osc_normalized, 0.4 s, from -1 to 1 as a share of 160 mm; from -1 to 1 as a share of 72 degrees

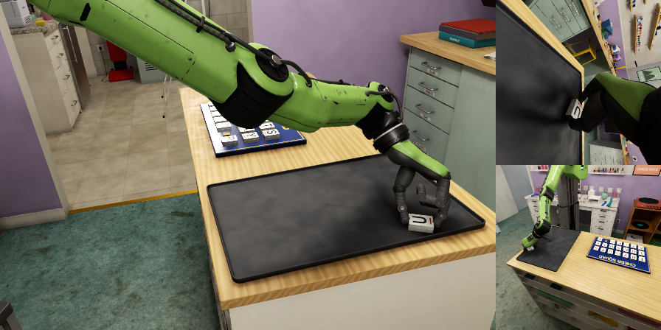R 276 -684 901, -51 4 -86, -8 -100 0, 20, tips 15 22 124, 15 72 125, 7 43 72, -10 40 64. Base. Camera -347 -538 1344, 85 22 -48, 22 -97 -7

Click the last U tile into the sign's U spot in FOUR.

[0.006, 0.001, 0.207, -0.024, 0.036, -0.014, 0.89, 0.003, 0.009, -0.002, 0.002, -0.013, -0.002, 0.000, 0.001, -0.026, 0.000, 0.001, -0.025, 0.000, 0.000, 0.000]
